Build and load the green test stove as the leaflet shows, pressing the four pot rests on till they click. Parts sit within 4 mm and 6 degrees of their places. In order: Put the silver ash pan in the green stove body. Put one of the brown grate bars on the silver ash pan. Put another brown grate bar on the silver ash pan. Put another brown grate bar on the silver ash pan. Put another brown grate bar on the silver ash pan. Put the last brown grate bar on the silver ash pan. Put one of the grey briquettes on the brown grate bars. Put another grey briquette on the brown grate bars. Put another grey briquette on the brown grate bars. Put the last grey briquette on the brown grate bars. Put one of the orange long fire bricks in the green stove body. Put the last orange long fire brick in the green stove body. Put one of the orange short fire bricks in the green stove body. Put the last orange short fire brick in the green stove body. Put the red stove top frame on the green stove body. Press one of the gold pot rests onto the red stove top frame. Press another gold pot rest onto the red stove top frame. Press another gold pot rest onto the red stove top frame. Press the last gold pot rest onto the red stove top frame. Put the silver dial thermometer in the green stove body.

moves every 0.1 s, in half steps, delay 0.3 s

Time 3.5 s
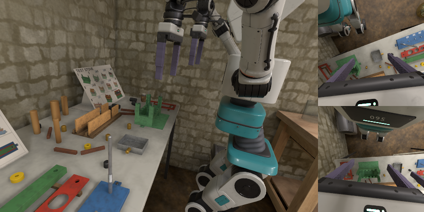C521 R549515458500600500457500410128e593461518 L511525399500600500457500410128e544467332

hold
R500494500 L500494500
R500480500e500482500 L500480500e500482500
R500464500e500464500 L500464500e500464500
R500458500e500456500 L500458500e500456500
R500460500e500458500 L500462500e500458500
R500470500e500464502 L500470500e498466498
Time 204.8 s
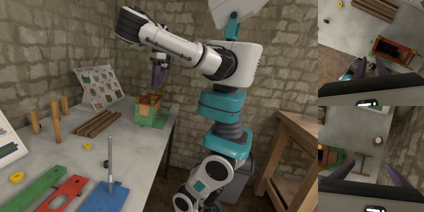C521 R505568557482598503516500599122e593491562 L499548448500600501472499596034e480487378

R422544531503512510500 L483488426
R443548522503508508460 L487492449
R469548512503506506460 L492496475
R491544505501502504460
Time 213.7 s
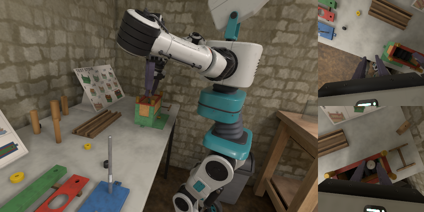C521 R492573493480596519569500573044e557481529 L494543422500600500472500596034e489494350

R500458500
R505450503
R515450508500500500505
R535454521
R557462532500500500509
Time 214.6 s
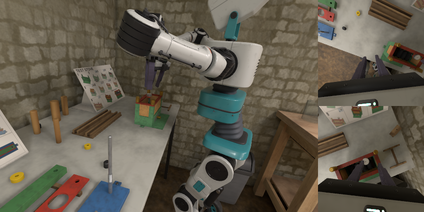C521 R500558498479596519569501573053e566473535 L494543422500600500472500596034e489494350

R553478531
R535486519
R518494510
hold
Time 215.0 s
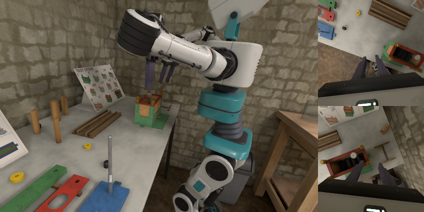C521 R516551507479596519568501573058e582467545 L494543422500600500472500596034e489494350

hold
hold
hold
hold
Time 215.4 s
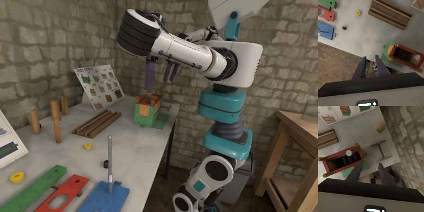C521 R521549510479596519568500573058e587467548 L494543422500600500472500596034e489494350

hold
hold
hold
hold
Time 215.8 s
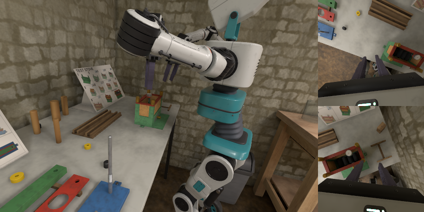C521 R520549510480596519569500573058e587467548 L494543422500600500472500596034e489494350

hold
hold
hold
hold
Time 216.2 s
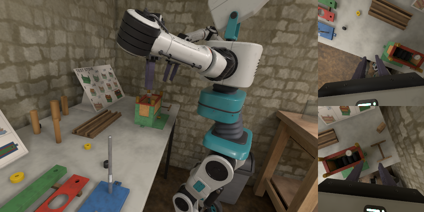C521 R520549510480596519569500573058e587467548 L494543422500600500472500596034e489494350

done
